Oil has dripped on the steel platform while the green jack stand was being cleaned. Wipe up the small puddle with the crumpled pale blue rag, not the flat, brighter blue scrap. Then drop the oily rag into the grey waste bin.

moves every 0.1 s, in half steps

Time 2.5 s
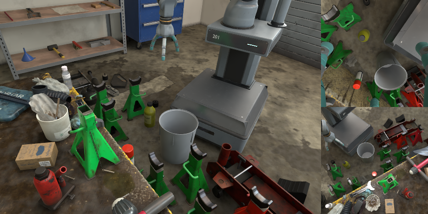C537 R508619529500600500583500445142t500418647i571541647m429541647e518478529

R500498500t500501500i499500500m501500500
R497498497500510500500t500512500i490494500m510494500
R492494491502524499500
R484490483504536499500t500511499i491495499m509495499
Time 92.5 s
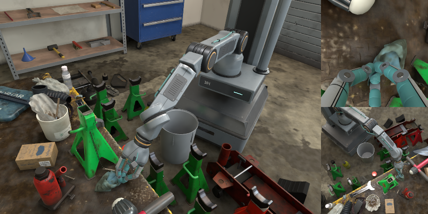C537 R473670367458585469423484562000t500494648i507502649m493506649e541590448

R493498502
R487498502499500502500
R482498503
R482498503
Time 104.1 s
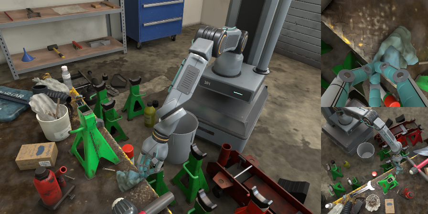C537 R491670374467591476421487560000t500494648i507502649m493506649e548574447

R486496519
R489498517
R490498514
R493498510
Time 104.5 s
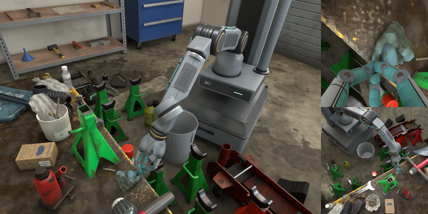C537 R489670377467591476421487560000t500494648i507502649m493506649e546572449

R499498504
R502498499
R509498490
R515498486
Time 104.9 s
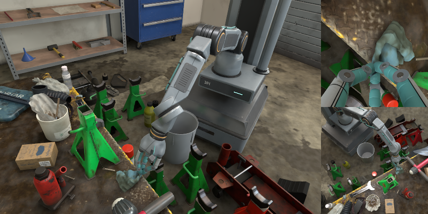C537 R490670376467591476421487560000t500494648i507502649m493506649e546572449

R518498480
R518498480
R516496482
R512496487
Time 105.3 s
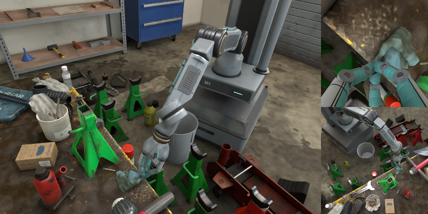C537 R493670373467591477421487560000t500494648i507502649m493506649e548574447

R506496495
R499498502
R493498508
R490498512
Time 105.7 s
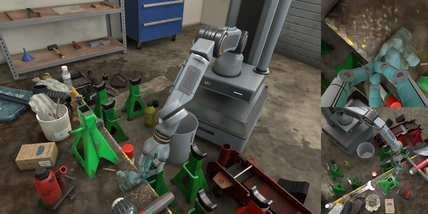C537 R493670373467591476421487560000t500494648i507502649m493506649e548574447

R487496517
R486496519
R486496519
R487498517
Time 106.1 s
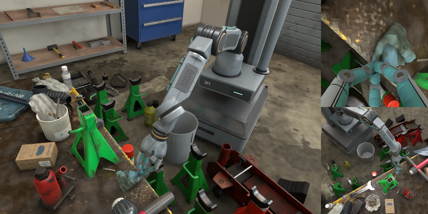C537 R490670376467591476421487560000t500494648i507502649m493506649e547572448

R490498514
R493498510
hold
R497498503
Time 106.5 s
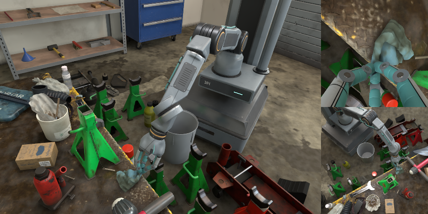C537 R489670378467591476421487560000t500494648i507502649m493506649e546571449

hold
hold
hold
R502498499
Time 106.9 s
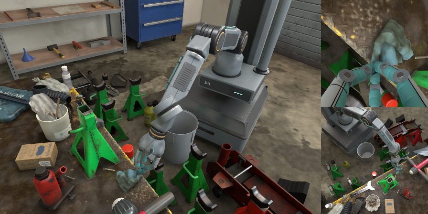C537 R489670378467591476421487560000t500494648i507502649m493506649e546572449

R506498495
R512498489
R515496484
R518496480
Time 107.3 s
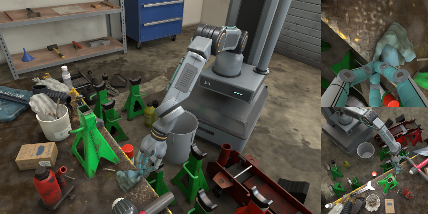C537 R491670376467591477421487560000t500494648i507502649m493506649e547572448

R518498480
R517498484
R512498487
R506496493
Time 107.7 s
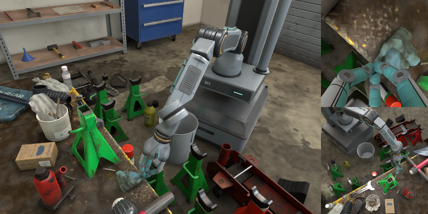C537 R493670373467591477421487560000t500494648i507502649m493506649e549573447

R500498500
R493498508
R490498514
R487496517
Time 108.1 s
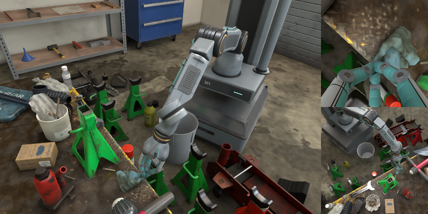C537 R492670374467591476421487560000t500494648i507502649m493506649e548573447

R486496519
R484496518
R487498517
R490498514
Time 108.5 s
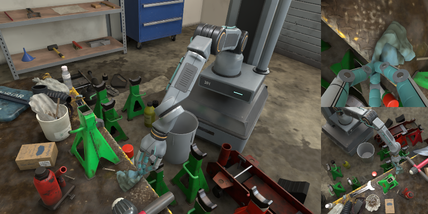C537 R490670377467591476421487560000t500494648i507502649m493506649e547572449

R493498510
R499498504
R503498497
R509498490
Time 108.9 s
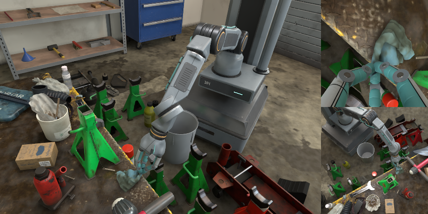C537 R490670377467591476421487560000t500494648i507502649m493506649e546571449

R515498486
R518496480
R519496478
R516498482
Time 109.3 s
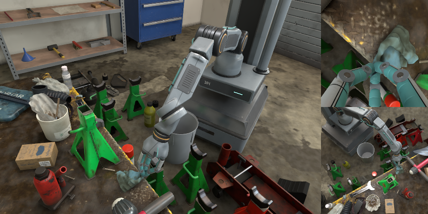C537 R492670374467591476421487560000t500494648i507502649m493506649e548573447

R512498489
hold
R499496502
R494496507
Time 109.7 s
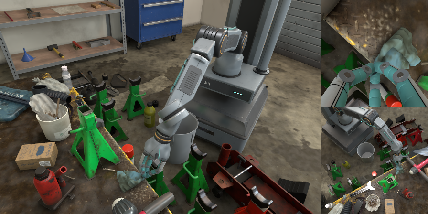C537 R493670373467591477421487560000t500494648i507502649m493506649e549573447

R490498514
R487498517
R484498518
R484498518
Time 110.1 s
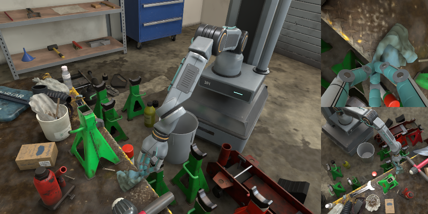C537 R491670376467591476421487560000t500494648i507502649m493506649e547572448

R487498517
R490496514
R491494508
R493486504
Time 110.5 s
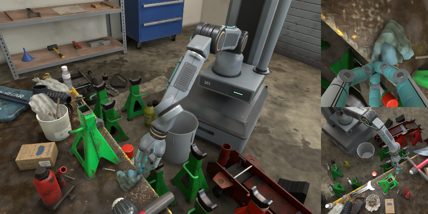C537 R489670378467591476421487560000t500494648i507502649m493506649e546571449

R491472502
R487448500
R484424499499498502500
R487404502499490504500
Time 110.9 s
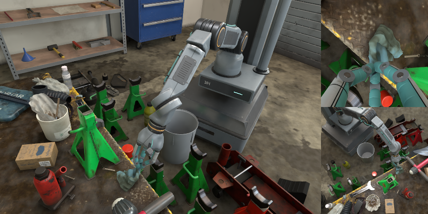C537 R487661378467591476421487560000t500494648i507502649m493506649e546568450

R493394508498480506500
R503400518499470510500
R512410524499462512500
R519424527499460512500
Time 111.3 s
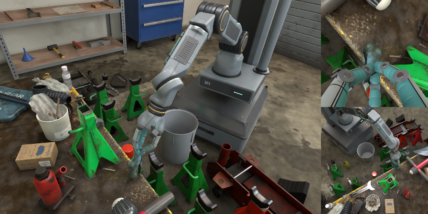C537 R488646380467589470413483546000t500494648i507502649m493506649e548555456

R519430527499460512500
R518442524499466510500
R515454519499472510500
R509472513500482506500
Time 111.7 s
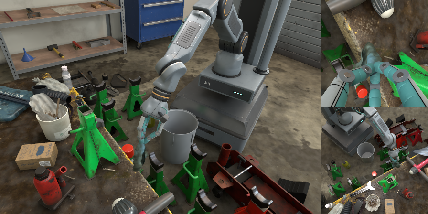C537 R491636384467587463407477528000t500494648i507502649m493506649e550544463

R505486506
R501494502
hold
hold
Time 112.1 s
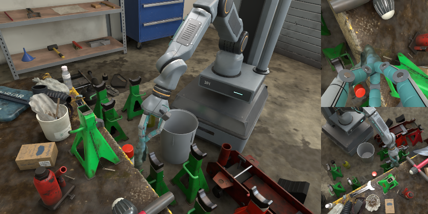C537 R491636384468587462406476526000t500494648i507502649m493506649e551542464

R498498499
R488500497498504499500
R473504492496510499500
R450508485494518500500
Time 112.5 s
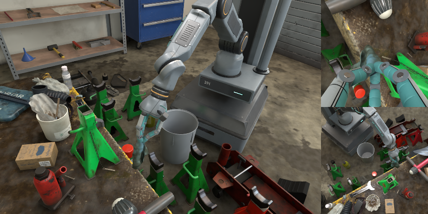C537 R488636383467586462407477529000t500494648i507502649m493506649e550544463

R427512479491526502500
R407518470489532501500
R393520466487536500500
R385520464485540502500t500514493i482492489m519488488
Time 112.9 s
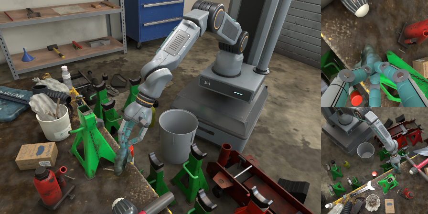C537 R473639378460584464414479547000t500494648i507502649m493506649e544555459

R389522465485538502500t500515491i480491487m521487486
R417534469489532503500t500517490i478489485m523485484
R453548476493520502500t500519489i476488483m525484482
R487562480496510501500t500520488i474487481m527483480
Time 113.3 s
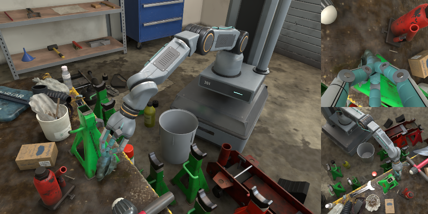C537 R460645373454582467423482561000t500494648i507502649m493506649e537575454

R507570483t500518489i476488483m525484482
R515574484t500513493i482492489m518488488
R519574485t500512494i484493491m516489490
R521576485
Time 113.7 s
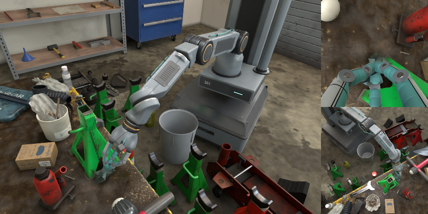C537 R462658370454582466424482562000t500494648i507502649m493506649e537583452

R521572485
R518564489
R513548491500500500500
R504528495
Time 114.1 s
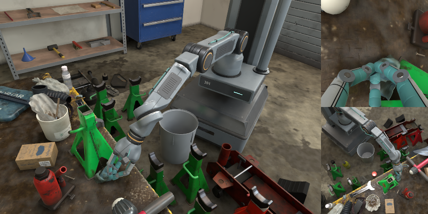C537 R465669368454582466424482562000t500494648i507502649m493506649e538591450

R494512498499500502500
R489502501
hold
R498498501
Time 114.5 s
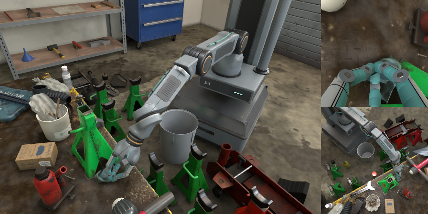C537 R464670368453582466424482562000t500494648i507502649m493506649e538594449

R504496501
R508496500501500498500
R515496500
R516498501
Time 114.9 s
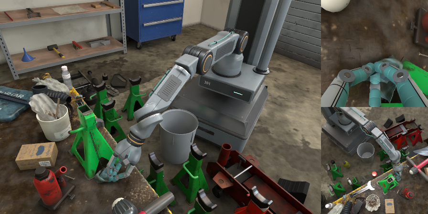C537 R465670368454582466424482562000t500494648i507502649m493506649e538593449

R517496499501500498500
R515496500
R511496499501500498500
hold
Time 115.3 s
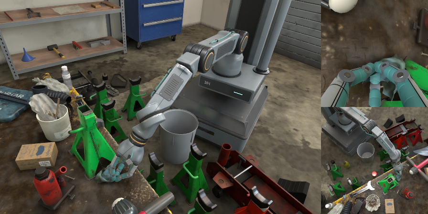C537 R467670368454583467424483562000t500494648i507502649m493506649e539591449

R499498502
R493498502
R487498502499500502500
R485498502
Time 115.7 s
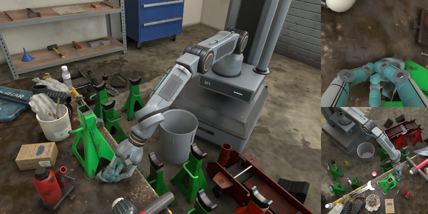C537 R466670368454583467423483562000t500494648i507502649m493506649e539592449

R485496502
R487496502498500501500
hold
hold
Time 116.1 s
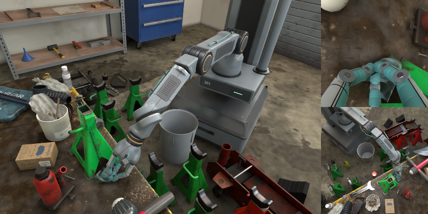C537 R464670368454582466424483562000t500494648i507502649m493506649e538593449

R502498501
R508496500
R515496500502500499500
R516496501
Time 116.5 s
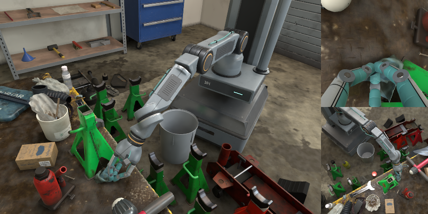C537 R466670368454582467424482562000t500494648i507502649m493506649e538592449

R516496501
R515496500501500498500
hold
hold
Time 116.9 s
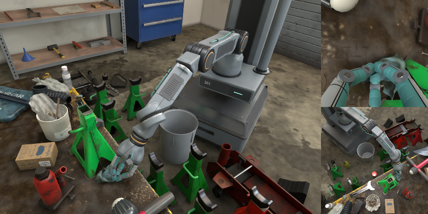C537 R468670368455583467423483562000t500494648i507502649m493506649e539590449

R500498500
R493498502
R489498503499500502500
R485498502
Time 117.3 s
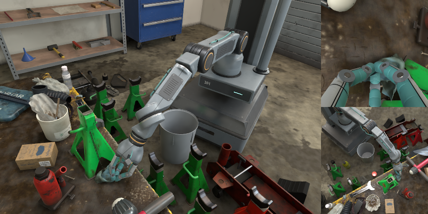C537 R467670369454583467423483562000t500494648i507502649m493506649e539591449

R485498502
R487498502498502501500
R491496503
hold
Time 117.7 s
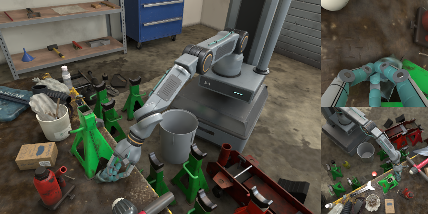C537 R465670369454582467424483563000t500494648i507502649m493506649e538593449

R502496501500500500500
R508496500
R515496498502500499500
R517496499
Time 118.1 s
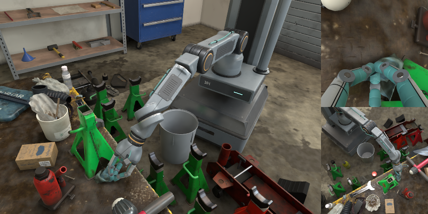C537 R466670369454582467424482562000t500494648i507502649m493506649e539592449

R517496499501500498500
R515498500501500498500
R512498501
R506498502
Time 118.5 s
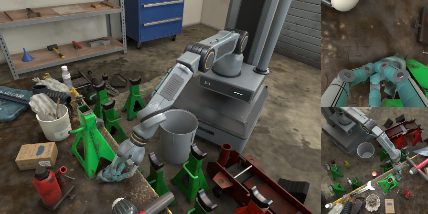C537 R468670369455583468424483562000t500494648i507502649m493506649e540590449

R499496502
R493498502
R489498501
R489498501
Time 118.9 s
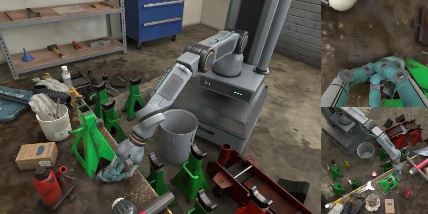C537 R467670369455583468424483562000t500494648i507502649m493506649e539590449

hold
hold
hold
R500496500499500502500
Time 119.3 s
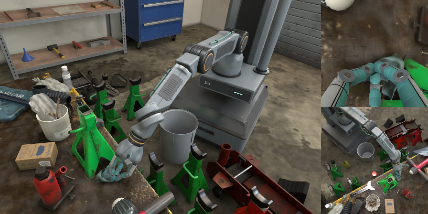C537 R467670369455583468424483562000t500494648i507502649m493506649e539591449

hold
hold
hold
R502498501
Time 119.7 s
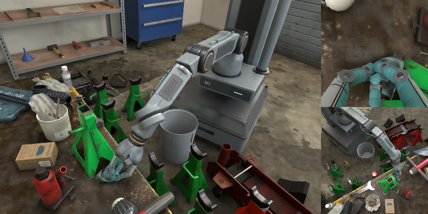C537 R467670369454583468424482562000t500494648i507502649m493506649e539591449

R504500499
R509500497
R512500493
R515498490
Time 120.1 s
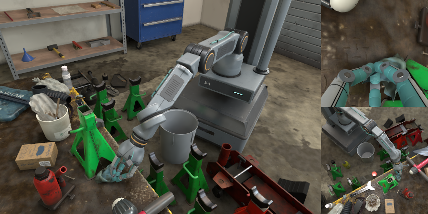C537 R468670368454583468424482562000t500494648i507502649m493506649e540591449

R515498490
R517498491
R515498492
R512496493
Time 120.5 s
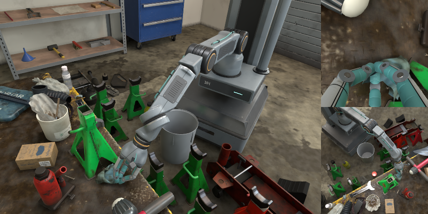C537 R471670366454583468424482562000t500494648i507502649m493506649e541591448

R508496494
R503496497
R498498499
R493498502
